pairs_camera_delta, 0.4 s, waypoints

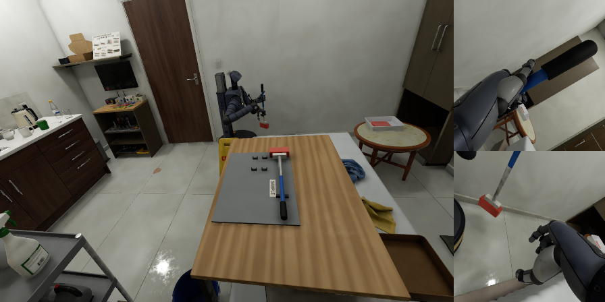R 374 -360 2272, 22 79 57, 67 -54 51, 41, tips 15 8 124, 15 85 125, 7 43 74, -10 40 66, -21 39 60. L 456 -635 2435, 62 4 -79, -68 54 -50, 0, tips 64 -97 78, 22 -39 61, 6 -39 52, -12 -37 47, -28 -35 52. Base. Camera 1583, -14 -85 -51

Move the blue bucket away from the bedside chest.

R: position x=+1 y=+1 z=+0 rotation rx=+0.0 ry=-0.1 rz=+0.2 grip=+1 thumb thumb_x=+0 thumb_y=+0 thumb_z=+0 index index_x=+0 index_y=+0 index_z=+0 middle middle_x=+0 middle_y=+1 middle_z=-1 ring ring_x=+0 ring_y=+1 ring_z=+0 little little_x=+1 little_y=+0 little_z=-1 | L: position x=+2 y=+1 z=+0 rotation rx=+0.2 ry=-0.1 rz=+0.2 thumb thumb_x=+0 thumb_y=+1 thumb_z=+1 index index_x=+0 index_y=-2 index_z=-3 middle middle_x=+0 middle_y=-5 middle_z=+0 ring ring_x=+0 ring_y=-3 ring_z=-1 little little_x=+0 little_y=-2 little_z=-3 | base forward=-9 left=+0 turn_left=+0.6
